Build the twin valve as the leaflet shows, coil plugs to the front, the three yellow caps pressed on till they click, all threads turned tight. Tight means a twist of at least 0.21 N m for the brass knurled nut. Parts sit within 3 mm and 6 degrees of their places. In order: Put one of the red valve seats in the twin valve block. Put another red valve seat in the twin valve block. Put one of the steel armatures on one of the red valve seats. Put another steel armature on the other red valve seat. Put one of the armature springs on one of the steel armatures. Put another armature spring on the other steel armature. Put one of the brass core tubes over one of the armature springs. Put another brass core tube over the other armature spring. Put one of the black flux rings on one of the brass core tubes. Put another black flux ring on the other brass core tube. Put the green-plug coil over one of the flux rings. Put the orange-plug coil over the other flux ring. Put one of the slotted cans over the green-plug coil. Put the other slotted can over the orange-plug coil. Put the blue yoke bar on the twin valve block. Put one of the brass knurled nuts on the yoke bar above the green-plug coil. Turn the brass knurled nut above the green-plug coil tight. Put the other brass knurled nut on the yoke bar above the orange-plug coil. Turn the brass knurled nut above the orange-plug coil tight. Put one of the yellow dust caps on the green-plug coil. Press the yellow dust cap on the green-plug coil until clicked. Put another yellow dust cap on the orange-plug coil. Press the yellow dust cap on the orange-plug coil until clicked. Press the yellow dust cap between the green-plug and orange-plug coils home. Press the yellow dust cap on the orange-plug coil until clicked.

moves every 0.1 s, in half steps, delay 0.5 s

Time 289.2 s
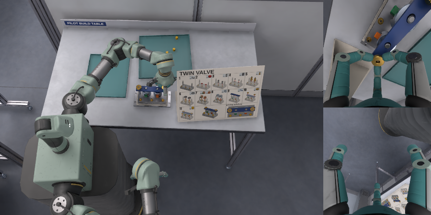C563 R481814316500600500493500600142t500418647i571541647m429541647e481770247 L497834446498600499421500562022t500521632i516491632m484492631e439793480

L497498499500650500500t500491495i488509492m511506493
L498498501500650500500t500490494i487509490m512507492
L498498501500650500500
L498498501500652500500
L498496501500652500500t500491495
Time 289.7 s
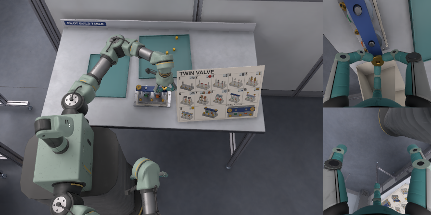C563 R481814316500600500493500600142t500418647i571541647m429541647e481770247 L496834446498600500506500600022t500520632i516491632m484492631e438789481

L498496501500652500500
L498496501500652500500
L500498500499652498500
L500498500499648498500
L500496500499632498500
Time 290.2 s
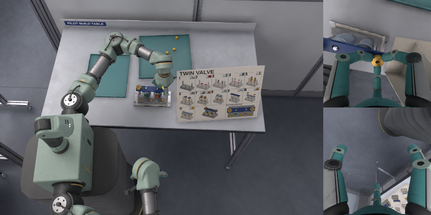C563 R481814316500600500493500600142t500418647i571541647m429541647e481770247 L496834446499600501580500560021t500520631i515491632m484492631e437786481

L500496500500608500500
L500496500500572500500
L500496500500540500500
Li488510491m513506492
hold
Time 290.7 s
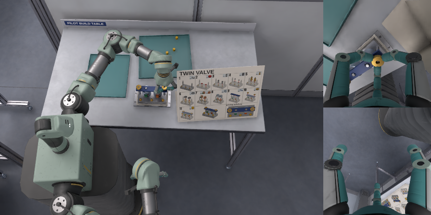C563 R481814316500600500493500600142t500418647i571541647m429541647e481770247 L496834446501600501591500459021t500520631i515491632m484492631e435782482

hold
hold
L499498498t500493496i491507494m510505494
Lt500498499i497503498m504502498
Lt500501500i501500500m499500500
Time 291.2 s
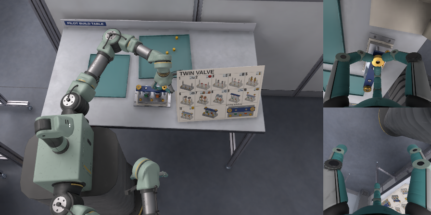C563 R481814316500600500493500600142t500418647i571541647m429541647e481770247 L496834446501600500568499426021t500520631i515491632m484492631e435781482

Lt500502500i502499500m499499500
Lt500503500i503499500m498499500
Lt500504500i503498500m497498500
hold
Lt500501500
Li503499500m499499500
Lm499499500
Lt500500501i502499500m499499501
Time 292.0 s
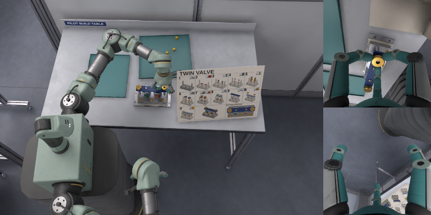C563 R481814316500600500493500600142t500418647i571541647m429541647e481770247 L496834447502600500567499426027t500523632i518490632m481490632e435781482

L497496499m499499501
L497496499500496500500
L499496498500474500500
L499496496500446500500m500499500
L499498496500410500500
L499498496500382500500
L499498496502362499500
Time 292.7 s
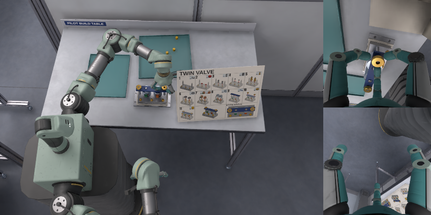C563 R481814316500600500493500600142t500418647i571541647m429541647e481770247 L496834447501600500568499426034t500525633i522488632m478488633e435781482

L499496496502352499500
L499496496500350500500
L499496496500348500500
L499498496500348500500
L499498498500348500500
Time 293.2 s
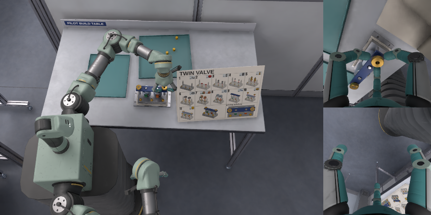C563 R481814316500600500493500600142t500418647i571541647m429541647e481770247 L496834446501600501596499471034t500526633i522488632m478487633e435783482

L497498499500348500500
L497498499500348500500
L497498499500348500500
L497496499500348500500
L499496498500348500500
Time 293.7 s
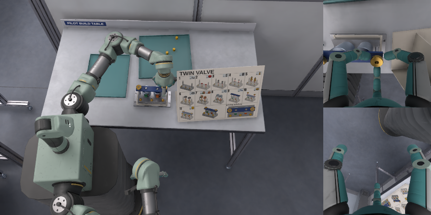C563 R481814316500600500493500600142t500418647i571541647m429541647e481770247 L496834446499600501578499563034t500525633i522488632m478487633e437786481

L499496496500348500500
L499498496500348500500
L497498497500348500500
L497498499500348500500
L497496499500350500500
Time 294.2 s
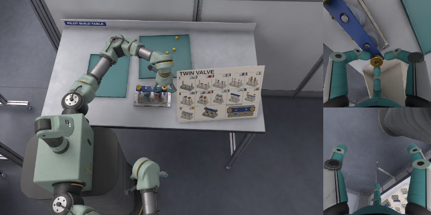C563 R481814316500600500493500600142t500418647i571541647m429541647e481770247 L496834446499600500491500600034t500525633i522488632m478487633e438790481

L497496499500366500500
L497496499500390500500
L497498499500428500500
L497498499500460500500
L497498497
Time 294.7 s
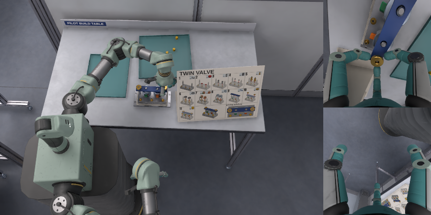C563 R481814316500600500493500600142t500418647i571541647m429541647e481770247 L496834446499600499418500557034t500526633i522488632m478487633e438794480

hold
hold
hold
Lt500495500i496502500m504502500
Lm504503500
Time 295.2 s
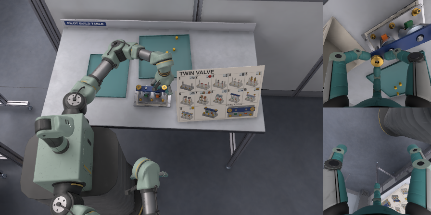C563 R481814316500600500493500600142t500418647i571541647m429541647e481770247 L496834446499600498400499501034t500525633i522488632m478487633e439798480

Lt500495500i496502500m504503500
Lt500496500i496502500m504503500
L499496498t500502500i499500500m505503500
Lt500499498i497502498m503502498
Lt500495496i492505494m508504494
Lt500492495i490506493m510505492
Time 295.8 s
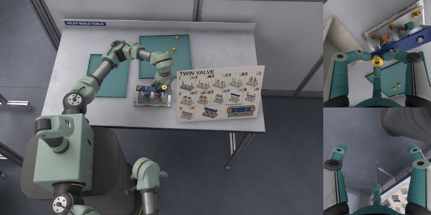C563 R481814316500600500493500600142t500418647i571541647m429541647e481770247 L496834446499600498400499501026t500521633i518489633m482490633e439798480

L497496497500504500500t500493496m509505494
L497494497500526500500
L497494497500554500500
L499494496500592500500
L499496496500620500500i491506494m509505494
L499496496499640498500
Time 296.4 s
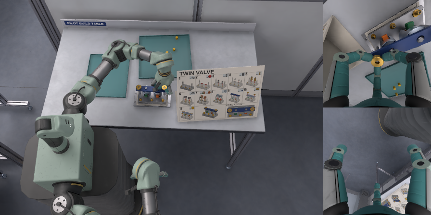C563 R481814316500600500493500600142t500418647i571541647m429541647e481770247 L496835446499600498400499501023t500520632i517490632m484491632e439798480

L499496496499648498500t500493496
L497496497500652500500i491507494m510505493
L497496497500652500500t500492496i489508493m512505493
L497494497500652500500t500491495i488508492m512506492
L497494497500652500500
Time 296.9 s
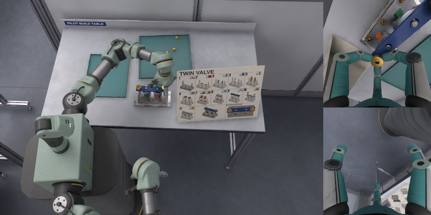C563 R481814316500600500493500600142t500418647i571541647m429541647e481770247 L497835446498600499415499552023t500520632i517490632m484492632e439795480

L497494497500654500500
L497496497500654500500
L497496497499654498500
L497496497499654498500
L497494499500654500500
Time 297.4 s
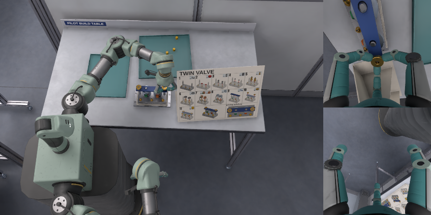C563 R481814316500600500493500600142t500418647i571541647m429541647e481770247 L496835446498600500495500600022t500520632i517491632m484491632e438790481

L497496499500654500500
L497496499500652500500
L497496499500652500500
L497496499500652500500
L497494499500650500500
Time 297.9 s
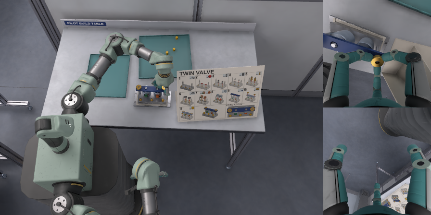C563 R481814316500600500493500600142t500418647i571541647m429541647e481770247 L496835446499600501581500559022t500520632i517491632m484491632e437786481

L497494499500634500500
L497494499499612498500
L497496499499574498500
L499494496500542500500
hold
